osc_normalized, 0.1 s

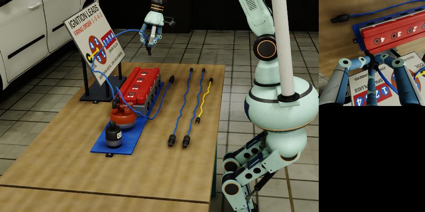R 501 -13 207, 22 24 -95, 66 68 32, 18, tips 0 -13 144, 15 8 146, -18 9 146. Base. Camera 130 1872 770, 16 -89 -42, -99 -16 -3

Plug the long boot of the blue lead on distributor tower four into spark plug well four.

[0.025, 0.087, -0.030, 0.065, -0.063, -0.051, 0.96, 0.000, -0.007, 0.001, 0.006, 0.003, 0.003, -0.010, 0.007, 0.009, 0.000, 0.000, 0.000]
